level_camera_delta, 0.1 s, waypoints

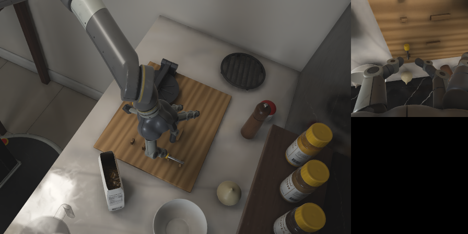R 84 861 433, 35 93 -8, 51 -12 85, 27, tips 0 -26 175, 30 125 157, 0 24 178, -30 125 157. Camera 962, 11 85 52, 99 -12 0

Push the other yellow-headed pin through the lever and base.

R500525498500486500501t500500500i500500500m500500500r500500500
